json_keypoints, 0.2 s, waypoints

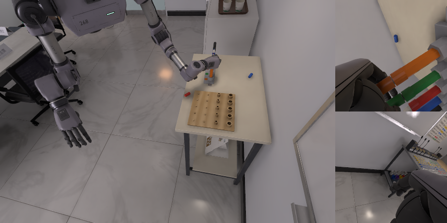R 380 -280 242, 0 0 -100, 100 0 0, 96, tips 15 -12 123, 26 105 124, 5 106 125, -16 106 122, -40 102 103. L 220 572 139, -72 66 -20, -69 -72 10, 14, tips 14 -32 124, 22 -62 125, 5 -61 126, -12 -43 56, -28 -40 50. Base. Camera 956 -136 849, -58 26 -77, 52 85 -10
{"right": {"points": [379.8, -279.9, 362.0, 321.7, -280.2, 242.1, 437.7, -280.4, 242.0], "thumb": [15.0, -12.1, 123.1], "index": [25.9, 105.4, 124.4], "middle": [5.0, 106.3, 125.3], "ring": [-16.1, 106.2, 121.7], "little": [-39.7, 102.0, 103.2]}, "left": {"points": [306.7, 492.7, 162.9, 208.3, 559.8, 140.3, 231.8, 584.4, 136.8], "thumb": [14.0, -32.4, 124.4], "index": [21.8, -62.2, 125.0], "middle": [5.0, -61.0, 125.6], "ring": [-11.8, -43.0, 56.0], "little": [-27.7, -40.0, 50.5]}, "base": [0.0, 0.0, 0.000]}

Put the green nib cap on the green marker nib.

{"right": {"points": [380.3, -279.6, 362.5, 322.2, -279.6, 242.6, 438.2, -281.2, 242.5]}, "left": {"points": [306.8, 492.7, 162.7, 208.0, 559.4, 140.1, 232.1, 584.7, 136.6], "thumb": [14.1, -32.3, 124.3], "index": [21.8, -63.2, 125.1], "middle": [5.0, -61.7, 125.5], "ring": [-11.6, -42.2, 55.8], "little": [-27.3, -39.2, 51.3]}, "base": [-0.1, 0.0, 0.000]}
